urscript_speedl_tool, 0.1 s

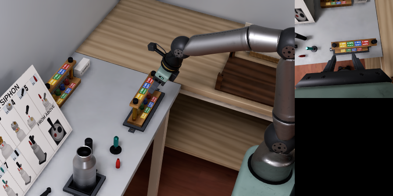R 115 1166 1378, -33 93 18, 38 -4 92, 50. Camera 1354, 5 67 74, 100 -8 0

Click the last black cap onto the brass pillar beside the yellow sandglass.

speedl(in_tool([-0.013, 0.002, 0.012, 0.00, 0.00, 0.00]), a=5)
rq_move(139)
